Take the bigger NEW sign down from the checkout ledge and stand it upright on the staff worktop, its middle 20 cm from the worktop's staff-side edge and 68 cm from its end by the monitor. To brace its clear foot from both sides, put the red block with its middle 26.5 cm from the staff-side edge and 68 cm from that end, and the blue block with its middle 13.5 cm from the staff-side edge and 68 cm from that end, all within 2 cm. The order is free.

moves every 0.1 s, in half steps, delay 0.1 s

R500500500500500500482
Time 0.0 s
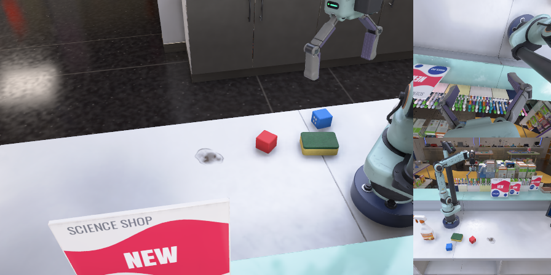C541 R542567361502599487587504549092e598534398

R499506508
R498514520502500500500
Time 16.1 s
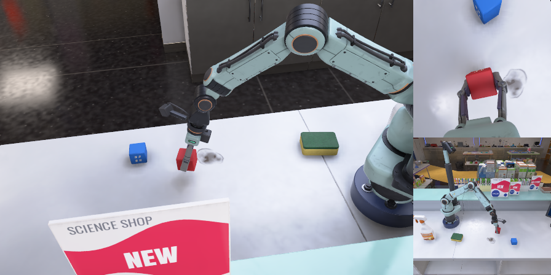C541 R477664418471596504515500599043e538571396

R395502453500470504500
R404504458500476504500
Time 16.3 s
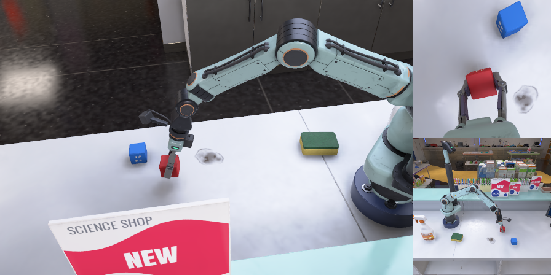C541 R467664413470596501504500600043e534577397

R420510464500482502500
R435516472500486502500
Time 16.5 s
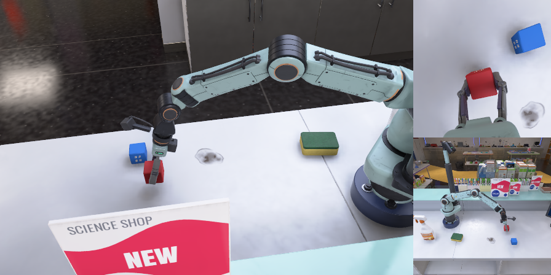C541 R458665409470595498495500600043e531585398

R456520481500490502500
R473522491
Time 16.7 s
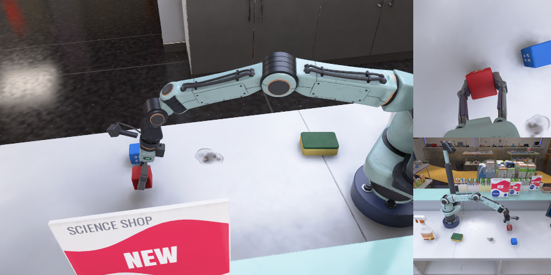C541 R451666406470595497490500600043e529595400

R488516497
hold
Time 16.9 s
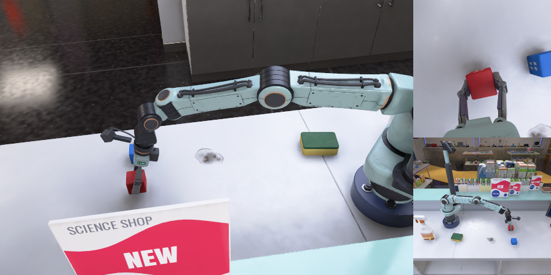C541 R449668405469595496488500599043e528602401

R498500500
hold
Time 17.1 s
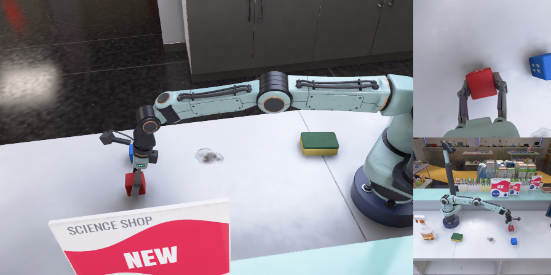C541 R448669405469595496488500599043e528604402

hold
R500512500
R500522500
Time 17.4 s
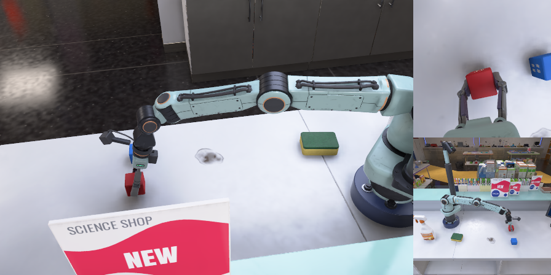C541 R448669405469595496488500599043e528604402

R500528500
R500522500500500500521
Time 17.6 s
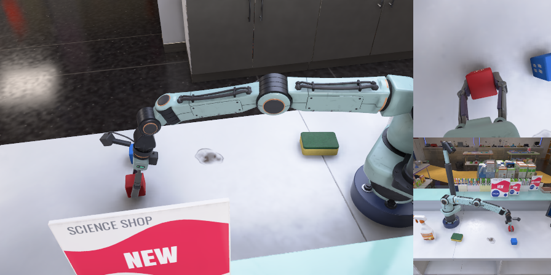C541 R448671405469595496488500599043e528606402

R500514500
hold
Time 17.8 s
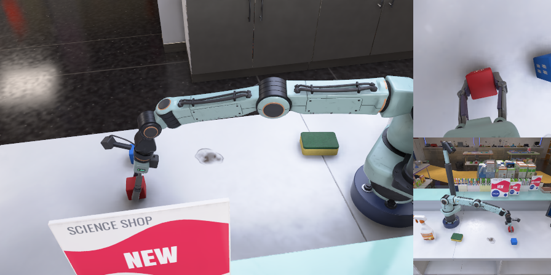C541 R448673405469595496488500599043e528608402

hold
hold
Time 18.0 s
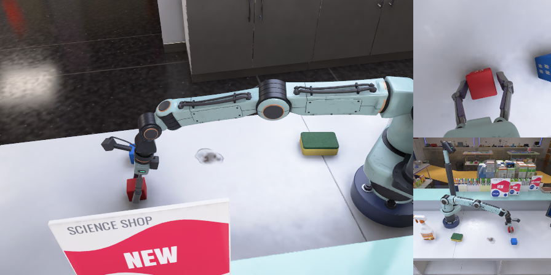C541 R448674405469595496488500599064e528609402

hold
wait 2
R504486500
